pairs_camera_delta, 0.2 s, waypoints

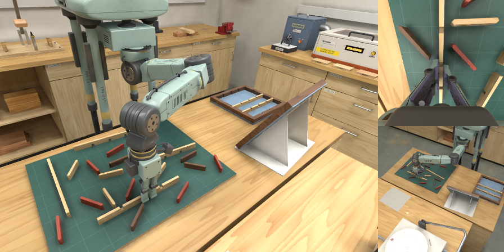R -119 188 646, -4 83 55, -62 -45 64, 7. Base. Camera 548, 4 -84 -55

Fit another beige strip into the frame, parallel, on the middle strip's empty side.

position x=+0 y=-5 z=-3 grip=-7 | base forward=+0 left=+0 turn_left=+0.0
